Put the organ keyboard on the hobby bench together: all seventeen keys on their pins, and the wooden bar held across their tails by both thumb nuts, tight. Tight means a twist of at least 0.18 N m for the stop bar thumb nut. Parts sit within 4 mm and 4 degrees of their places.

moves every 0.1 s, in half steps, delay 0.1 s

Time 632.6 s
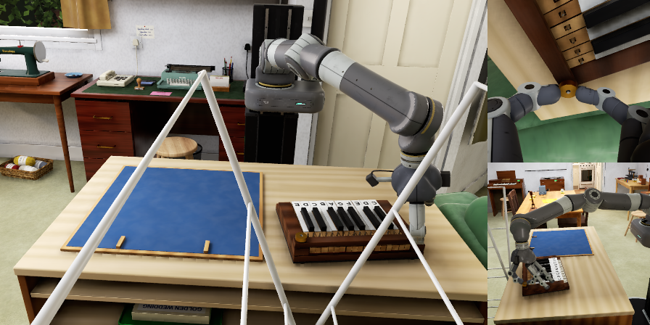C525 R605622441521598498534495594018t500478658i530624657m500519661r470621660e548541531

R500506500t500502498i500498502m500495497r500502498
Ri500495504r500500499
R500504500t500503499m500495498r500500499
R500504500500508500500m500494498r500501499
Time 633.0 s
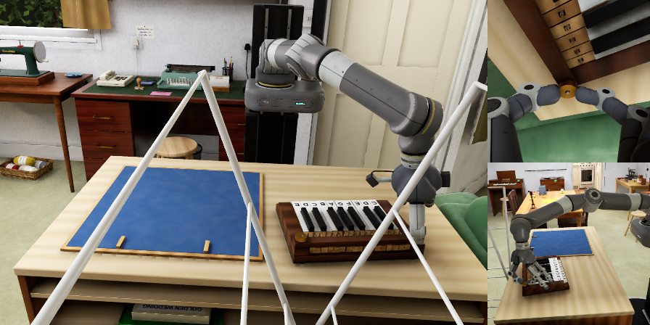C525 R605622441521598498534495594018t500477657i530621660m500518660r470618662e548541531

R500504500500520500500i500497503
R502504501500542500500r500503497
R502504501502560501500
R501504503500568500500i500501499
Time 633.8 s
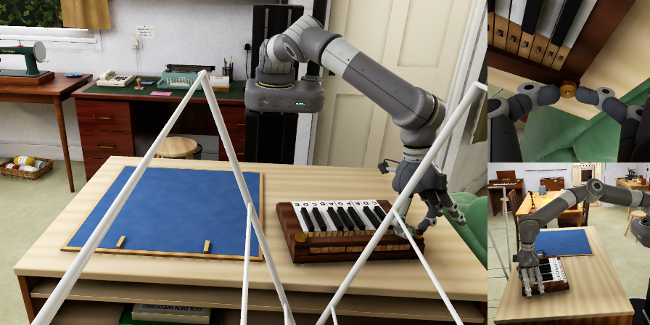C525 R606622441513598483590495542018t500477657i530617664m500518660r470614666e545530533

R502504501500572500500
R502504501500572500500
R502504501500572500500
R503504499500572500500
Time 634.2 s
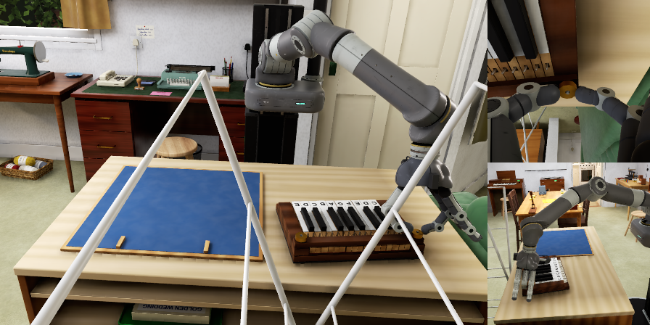C525 R606622441503598479599495489018t500477658i530617664m500518660r470614666e551527535

R502504496500568500500t500505498i500502498m500493497r500505496
R499502497500550500500
R498504499500530500500i500502499r500504497
R498504499
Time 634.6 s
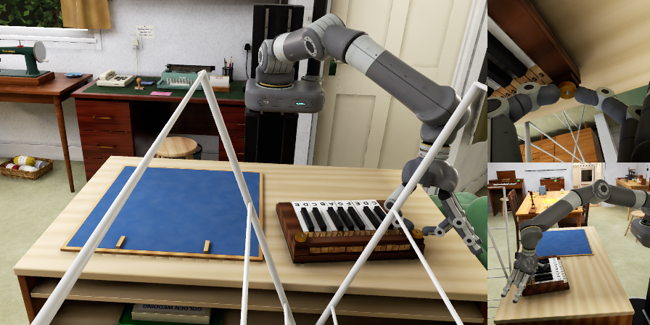C525 R606622441494598479586495449017t500477658i530615665m500517659r470615665e559529536

R498504499502504501500
Rt500505498i500500499m500493498r500501499
Rt500506497i500498502m500492497
R498504499500502500500i500495503m500491496r500499501
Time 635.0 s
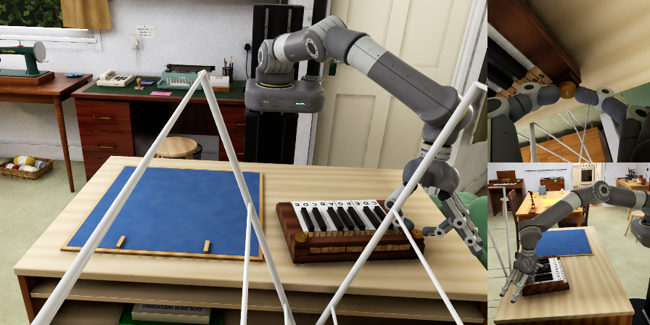C525 R606622441493598480584495446017t500477658i530616664m500517660r470617663e561530536

R498504499500506500500t500507497m500490496r500497502
R498504499500514500500i500499500
R498504499500526500500m500489495
R498504499500534500500t500508496i500507495m500488495r500496503
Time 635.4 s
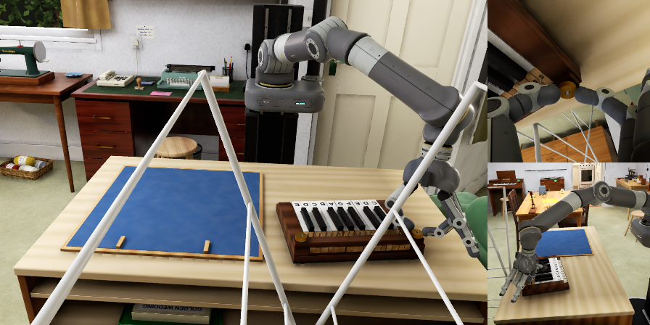C525 R606622441492598481580495440017t500477658i530609670m500518660r470614665e562530536

R498504499500530500500i500506496m500487494r500495503
R498504499500520500500
R498504499500510500500t500509495i500502498m500486493r500496502
Rt500510495m500485493r500495503
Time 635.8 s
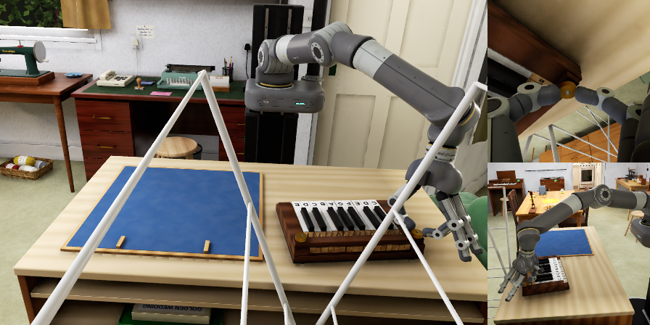C525 R606622441489598482568495427017t500478658i530614666m500518660r470609669e565533537

Ri500499501m500484493r500495503
Rt500511494i500495503m500483492r500495503
R498504499500504500500
R498504499500508500500t500512494m500482491r500496502
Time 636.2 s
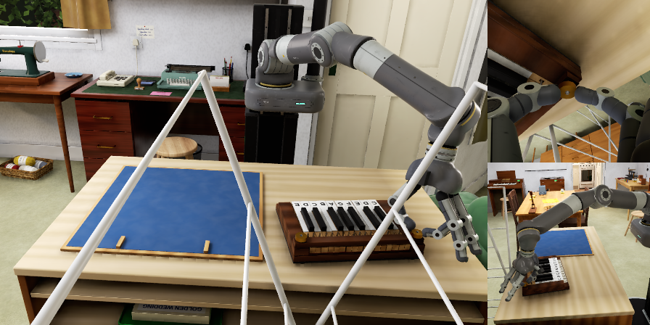C525 R606622441488598482568495427017t500478658i530610668m500518660r470604672e565533537

R498504499502514501500t500512493i500495503r500496502
R498504499502528501500i500494504m500481490r500496502
R498504499500536500500
R498504499500530500500t500513492i500495502m500479489r500497502
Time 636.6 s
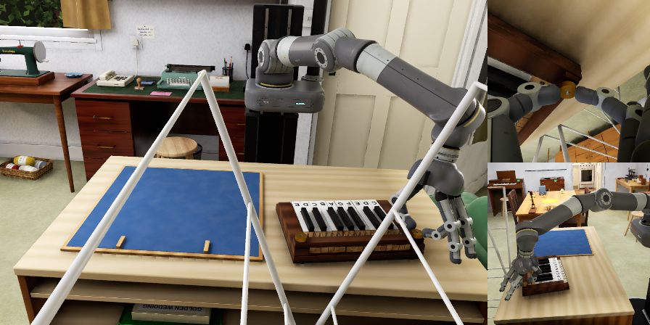C525 R606622441486598484556495418017t500478658i530604672m500518660r470600674e568537537

R497504501500520500500
R497504501500512500500t500514492i500498501m500479488r500497501
Ri500495502r500497501
hold
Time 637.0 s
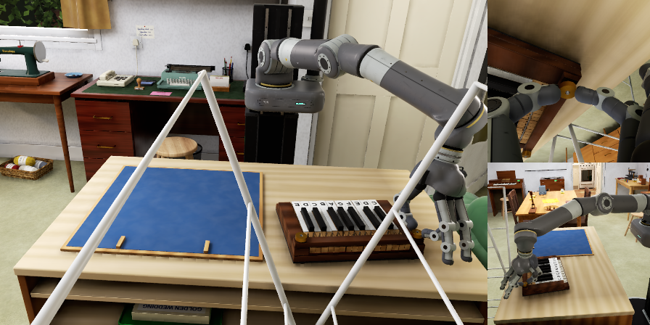C525 R606622441484598486547495412017t500478658i530600674m500518660r470596676e571541537

hold
Rt500507497i500501500m500488495
Rt500499500i500503499m500499500
Rt500498500i500503499m500501500
Rt500497500m500503500
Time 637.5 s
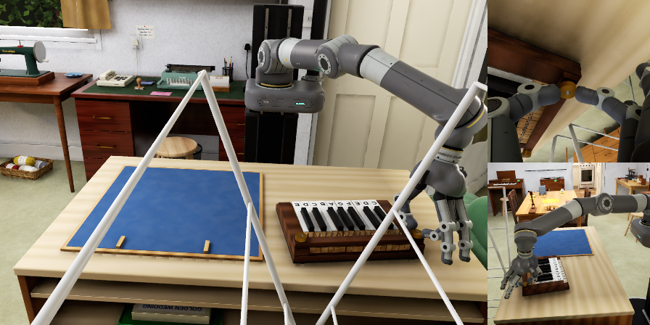C525 R606622441484598486547495412017t500478658i530597675m500518660r470595676e571541537

Rt500496500m500504500
R498502499
hold
Rt500499500i500508496m500502500r500508496
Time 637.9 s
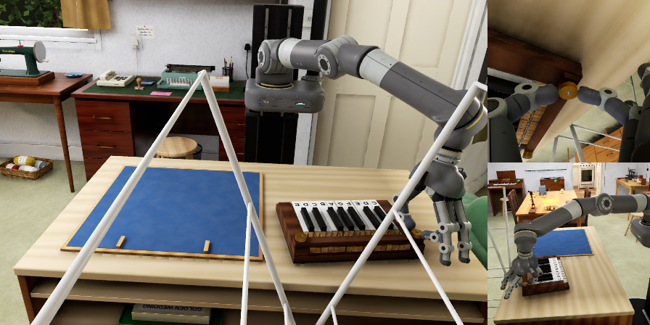C525 R606623441484598486546495411024t500474658i530599675m500521660r470595676e571542537

Rt500501500i500516490m500501500r500518490
R500498500i500516490r500520488
Ri500515490r500518488
R500498500i500512491r500513491
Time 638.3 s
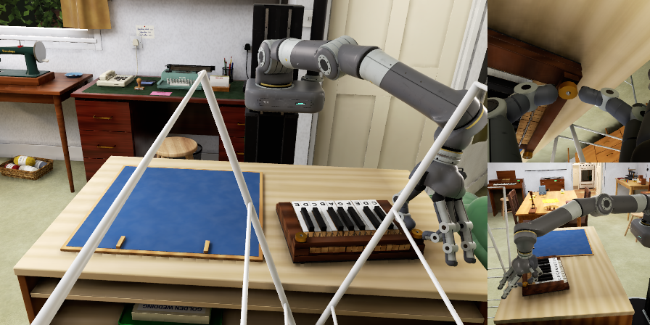C525 R606622441484598486546495411025t500474658i530612667m500523660r470611668e571542537

Ri500508493r500508493
R500498500
Ri500502498r500503497
Ri500503497
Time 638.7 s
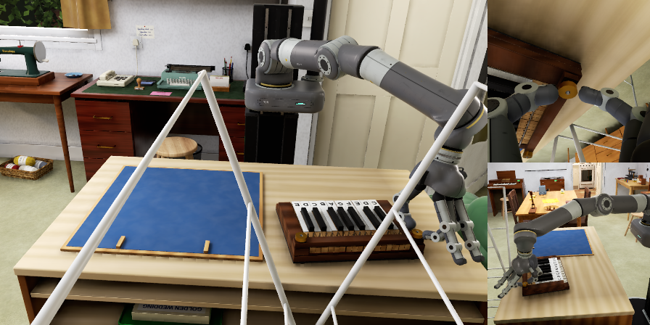C525 R606622441484598486546495411025t500475658i530621660m500523660r470620661e571542537

Ri500503497r500505496
R499498502t500492500i500505496m500508500r500505496
R499492502t500486504i500503497m500517507r500503497
R499478502t500485509m500516509r500501499
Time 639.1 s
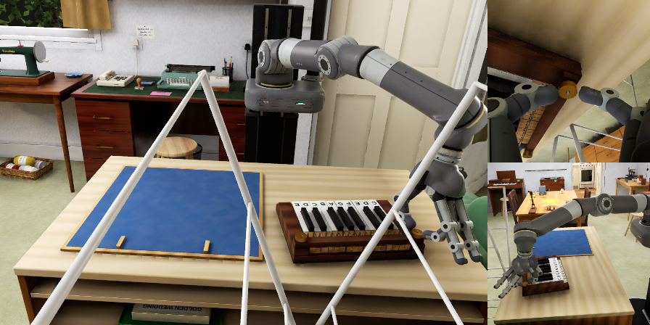C525 R606622441484598486546495411028t500474658i530620661m500524660r470624658e571542537

R499462502t500489508i500505496
R496446509i500503497r500503497
R490436522r500503498e468424508
R483436538i500505496
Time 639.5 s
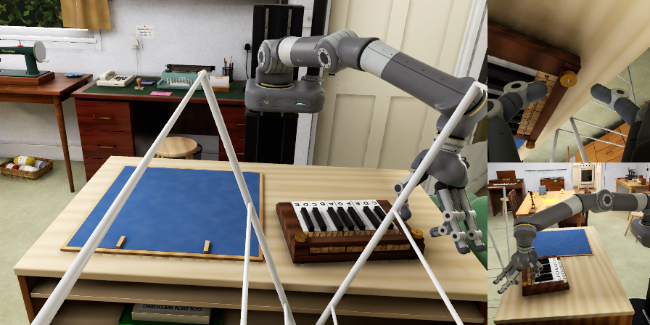C525 R606614442484598486546495411058t500459666i530621660m500540669r470623659e570536538

R478440554t500500499i500503497r500501499
R475444566
R474440574t500500499i500505496
R470440577t500499500i500503497
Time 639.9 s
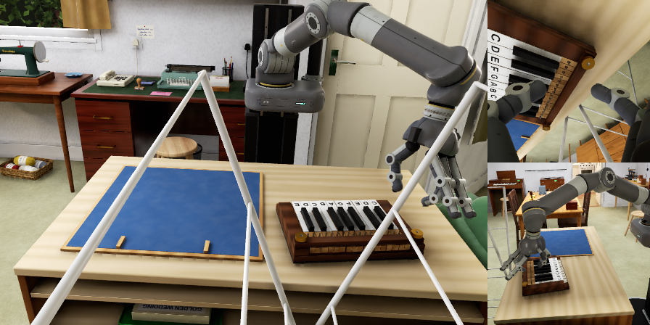C525 R601601453484598485546494411059t500458667i530620662m500540669r470625657e559512543

R473452565
R481468548i500505496
R490486528i500505496
R494496513
